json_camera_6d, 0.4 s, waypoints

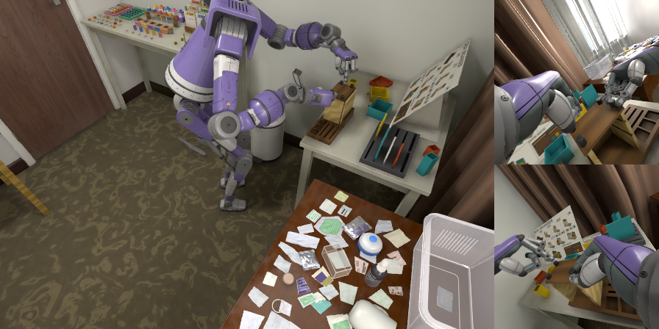R 347 -298 1189, 53 -30 79, 82 39 -41, 2, tips 16 36 124, 16 62 125, 7 45 66, -10 42 59. L 413 -358 1194, 15 95 29, -36 -22 91, 0, tips 21 -44 80, 17 -47 124, 6 -44 74, -10 -41 66. Base. Camera 1590, -3 -68 -74
{"right": {"position": [0.347, -0.298, 1.189], "rotation": [0.192, -0.870, -0.453, 0.824, 0.394, -0.407], "gripper": 0.002, "thumb": [0.016, 0.036, 0.124], "index": [0.016, 0.062, 0.125], "middle": [0.007, 0.045, 0.066], "ring": [-0.010, 0.042, 0.059]}, "left": {"position": [0.413, -0.358, 1.194], "rotation": [-0.923, 0.234, -0.304, -0.355, -0.221, 0.908], "gripper": 0.000, "thumb": [0.021, -0.044, 0.080], "index": [0.017, -0.047, 0.124], "middle": [0.006, -0.044, 0.074], "ring": [-0.010, -0.041, 0.066]}, "base": [0.000, 0.000, 0.000]}

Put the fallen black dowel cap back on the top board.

{"right": {"position": [0.347, -0.296, 1.192], "rotation": [0.192, -0.870, -0.453, 0.824, 0.394, -0.407], "gripper": 0.000, "thumb": [0.017, 0.040, 0.123], "index": [0.016, 0.056, 0.124], "middle": [0.007, 0.045, 0.066], "ring": [-0.010, 0.042, 0.059]}, "left": {"position": [0.413, -0.358, 1.194], "rotation": [-0.923, 0.234, -0.304, -0.356, -0.221, 0.908], "gripper": 0.000, "thumb": [0.021, -0.044, 0.080], "index": [0.017, -0.047, 0.125], "middle": [0.006, -0.044, 0.074], "ring": [-0.010, -0.041, 0.066]}, "base": [0.000, 0.000, 0.000]}
